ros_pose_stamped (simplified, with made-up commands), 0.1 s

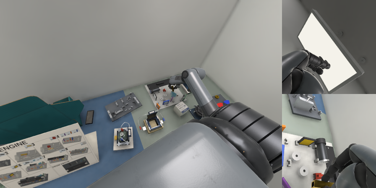R 430 -498 963, 10 -22 -97, 81 59 -5, 0, tips 16 34 123, 24 56 125, 6 45 64, -14 42 56. L 368 298 1714, 26 -60 76, -39 -78 -48, 96, tips 17 13 122, 29 -106 123, 6 -107 125, -18 -107 121. Base. Head -30 54. Camera 113 -36 1575, 51 -29 -81, -50 -87 0
right_pose: {position: {x: 0.4296, y: -0.4978, z: 0.9626}, orientation: {x: 0.449, y: 0.885, z: -0.074, w: 0.094}}
right_gripper: {position: 0.0000}
right_thumb: {thumb_x: 0.0156, thumb_y: 0.0341, thumb_z: 0.1233}
right_index: {index_x: 0.0243, index_y: 0.0561, index_z: 0.1248}
right_middle: {middle_x: 0.0056, middle_y: 0.0447, middle_z: 0.0641}
right_ring: {ring_x: -0.0135, ring_y: 0.0424, ring_z: 0.0564}
left_pose: {position: {x: 0.3679, y: 0.2981, z: 1.7136}, orientation: {x: 0.189, y: -0.294, z: 0.924, w: 0.153}}
left_gripper: {position: 0.0960}
left_thumb: {thumb_x: 0.0169, thumb_y: 0.0126, thumb_z: 0.1220}
left_index: {index_x: 0.0291, index_y: -0.1060, index_z: 0.1235}
left_middle: {middle_x: 0.0056, middle_y: -0.1069, middle_z: 0.1246}
left_ring: {ring_x: -0.0180, ring_y: -0.1070, ring_z: 0.1210}
base: {forward: 0.0000, left: 0.0000, turn_left: 0.000}
head: {pan: -0.524, tilt: 0.944}

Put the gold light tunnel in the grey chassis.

right_pose: {position: {x: 0.4335, y: -0.4676, z: 0.9624}, orientation: {x: 0.377, y: 0.914, z: -0.083, w: 0.125}}
right_thumb: {thumb_x: 0.0193, thumb_y: 0.0463, thumb_z: 0.1201}
right_index: {index_x: 0.0233, index_y: 0.0439, index_z: 0.1198}
right_middle: {middle_x: 0.0056, middle_y: 0.0448, middle_z: 0.0643}
right_ring: {ring_x: -0.0133, ring_y: 0.0424, ring_z: 0.0565}
left_pose: {position: {x: 0.3683, y: 0.2980, z: 1.7135}, orientation: {x: 0.190, y: -0.294, z: 0.924, w: 0.153}}
base: {forward: 0.0001, left: 0.0000, turn_left: 0.000}
